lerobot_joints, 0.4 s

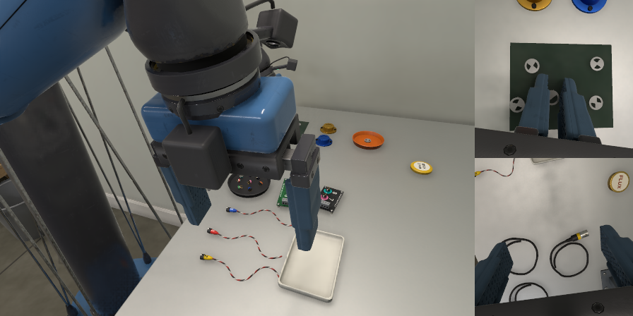R joints -12 9 107 5 -110 98, 486 -110 264, 8 11 -99, 99 11 9, 94. L joints 72 -10 79 32 -64 93, 270 458 23, 50 -2 -87, -3 -100 0, 15. Torso joints 845. Base. Camera 597 -280 469, -46 68 -57, 85 51 -8
{"right_j1.pos": -11.9, "right_j2.pos": 9.3, "right_j3.pos": 107.1, "right_j4.pos": 5.3, "right_j5.pos": -110.3, "right_j6.pos": 97.6, "right_grip.pos": 100, "left_j1.pos": 72.2, "left_j2.pos": -9.8, "left_j3.pos": 78.8, "left_j4.pos": 32.1, "left_j5.pos": -64.2, "left_j6.pos": 92.8, "left_grip.pos": 16, "t1.pos": 845.0, "forward.pos": 0.0, "left.pos": 0.0, "turn_left.pos": 0.0}

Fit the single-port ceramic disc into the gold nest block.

{"right_j1.pos": -12.0, "right_j2.pos": 9.4, "right_j3.pos": 107.0, "right_j4.pos": 5.3, "right_j5.pos": -110.3, "right_j6.pos": 97.7, "right_grip.pos": 100, "left_j1.pos": 63.1, "left_j2.pos": -8.4, "left_j3.pos": 84.4, "left_j4.pos": 25.1, "left_j5.pos": -65.5, "left_j6.pos": 109.5, "left_grip.pos": 15, "t1.pos": 845.0, "forward.pos": -0.2, "left.pos": 0.1, "turn_left.pos": 0.0}
